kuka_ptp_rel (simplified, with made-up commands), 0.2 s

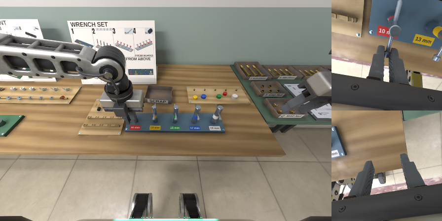R joints 137 93 -124 126 -91 92 -146, 347 -378 165, 21 0 -98, -1 -100 0, 44. L joints 101 39 -106 120 -87 78 -102, 362 122 84, -1 0 -100, -2 -100 0, 9. Torso joints 360. Base. Head 0 50. Camera 117 0 429, 64 0 -77, 0 -100 0

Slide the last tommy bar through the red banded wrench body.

L: PTP_REL {A1 -0.12, A2 -0.25, A3 0.12, A4 -1.15, A5 0.19, A6 0.10, A7 -0.90}
L: GRIP(0.4)
